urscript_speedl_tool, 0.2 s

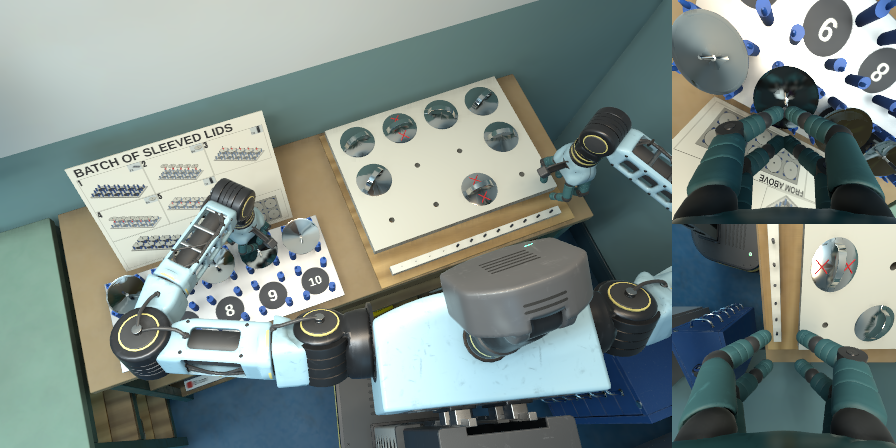R 483 1050 494, 0 100 0, -35 0 94, 25, tips 19 -21 131, 19 21 131, -19 20 131, -19 -21 131. L -193 1142 401, 1 100 0, -64 0 -77, 0, tips 19 8 130, 19 -8 131, -19 -5 130, -19 5 130. Base. Camera 2057, 0 93 36, 100 0 0

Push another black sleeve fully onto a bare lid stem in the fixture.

speedl(in_tool([0.000, 0.000, 0.000, 0.00, 0.00, 0.00]), a=5) # right
rq_move(197) # right
set_thumb([0.000, 0.000, 0.000]) # right
set_index([0.000, 0.000, 0.000]) # right
set_middle([0.000, 0.000, 0.000]) # right
set_ring([0.000, 0.000, 0.000]) # right
speedl(in_tool([0.000, 0.000, 0.000, 0.00, 0.00, 0.00]), a=5) # left
rq_move(255) # left
set_thumb([0.000, 0.000, 0.000]) # left
set_index([0.000, 0.000, 0.000]) # left
set_middle([0.000, 0.000, 0.000]) # left
set_ring([0.000, 0.000, 0.000]) # left
set_base([0.000, 0.000, 0.00])
